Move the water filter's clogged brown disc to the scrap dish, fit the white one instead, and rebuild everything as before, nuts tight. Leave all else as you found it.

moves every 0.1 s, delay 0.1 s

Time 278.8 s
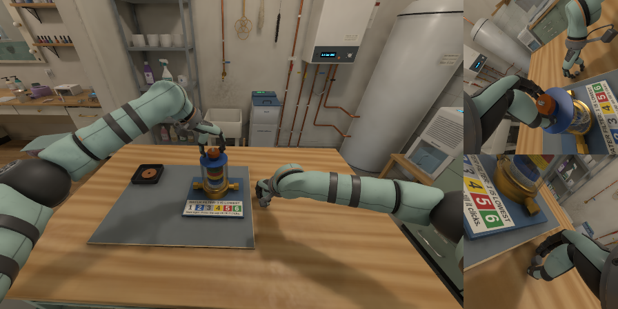C535 R525621352500600500468500595029t513518604i518560605m503561605e597562293 L483576362499600500418499443045t513489605i518432606m503432605e413551301 E501528

L501498499500446499500
L501498499500446499500
L500498499500446500500
L500498499500446500500
L501498499500446500500
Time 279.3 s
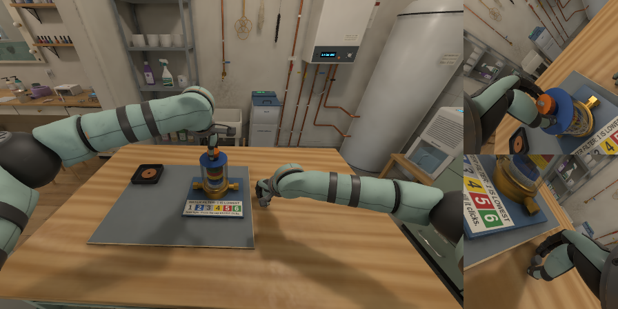C535 R525621352500600500468500595029t513518604i518560605m503561605e596562293 L483577362500600499506499400044t513489605i518432605m503432605e419538302 E501528

L500498499500446501500
L499498499500446501500
L500498498500448501500
L500498498500454501500
L499500497500459501500e560505492
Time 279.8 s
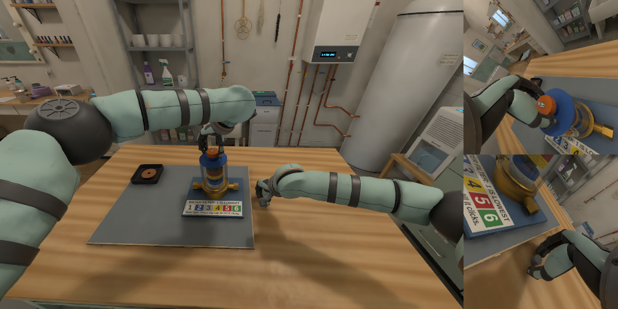C535 R525621352500600500468500595029t513518604i518560605m503561605e596562293 L482577363500600500588500453044t513489605i518432605m503432605e446527303 E501528

L499498498500471500500
L500495499501487500500
L499498497501497500500
hold
hold
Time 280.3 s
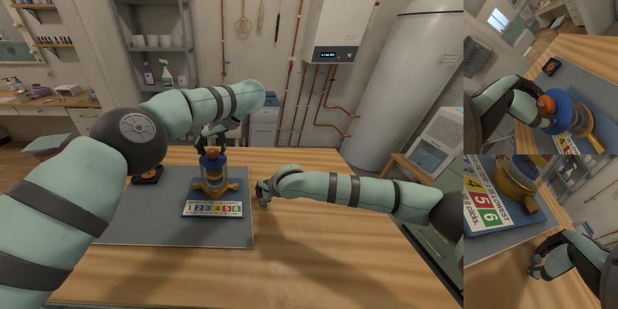C535 R525621352500600500468500595029t513518604i518560605m503561605e596562293 L483577363500600500600500495044t513489605i518432605m503432605e464529299 E501528

hold
hold
Lt500497500i500503500m500503500
Lt500495500i500505500m500505500
Lt500495500i500505500m500505500
